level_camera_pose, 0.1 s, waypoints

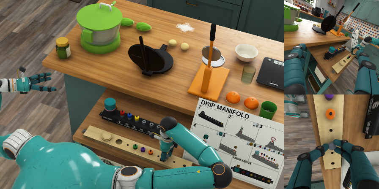R 160 1519 1127, 4 99 10, 39 -10 91, 11, tips 0 -15 145, 12 12 146, -12 13 146. L -364 1311 1362, 95 14 29, 33 -33 -89, 126, tips 0 75 145, 12 -74 147, -12 -74 147. Base. Camera 2365, 2 71 70, 100 -3 0
R540880532504599510539490591011t500500500i500500500m500500500 L409828590595514529533467411126t500500500i500500500m500500500 B500500500

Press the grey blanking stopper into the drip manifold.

R535869538504599510539489591000t500528484i500479490m500476488
